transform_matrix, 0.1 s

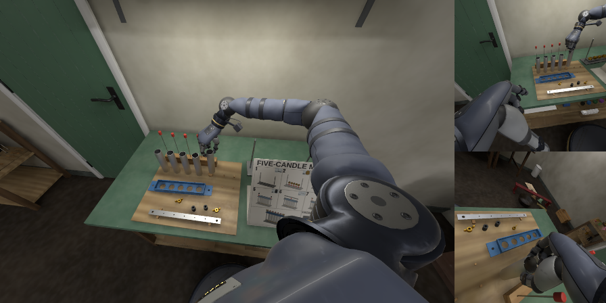R 541 -246 184, 1 0 -100, 7 100 0, 15, tips 15 25 124, 16 68 125, 7 44 68, -10 40 61, -21 39 55. L 401 341 332, -25 -43 -87, -87 50 0, 72, tips 15 12 123, 16 -105 124, 6 -43 74, -10 -40 66, -22 -39 60. Base. Head -35 47. Camera 116 -45 690, 56 -39 -73, -57 -82 0
right matrix: -0.997 0.071 0.007 0.541 0.071 0.997 -0.004 -0.246 -0.008 -0.003 -1.000 0.184; gripper: 0.015; thumb: 0.015 0.025 0.124; index: 0.016 0.068 0.125; middle: 0.007 0.044 0.068; ring: -0.010 0.040 0.061; little: -0.021 0.039 0.055
left matrix: -0.432 -0.867 -0.248 0.401 -0.753 0.498 -0.430 0.341 0.497 0.000 -0.868 0.332; gripper: 0.072; thumb: 0.015 0.012 0.123; index: 0.016 -0.105 0.124; middle: 0.006 -0.043 0.074; ring: -0.010 -0.040 0.066; little: -0.022 -0.039 0.060
base: 0.000 0.000 0.000
head: -0.609 0.820

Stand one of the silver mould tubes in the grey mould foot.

right matrix: -0.999 0.031 0.008 0.515 0.031 1.000 -0.003 -0.275 -0.008 -0.003 -1.000 0.205; gripper: 0.001; thumb: 0.017 0.046 0.118; index: 0.018 0.049 0.119; middle: 0.007 0.044 0.066; ring: -0.010 0.041 0.058; little: -0.021 0.040 0.054
left matrix: -0.432 -0.867 -0.247 0.401 -0.753 0.498 -0.430 0.341 0.496 0.000 -0.868 0.332; index: 0.016 -0.106 0.124
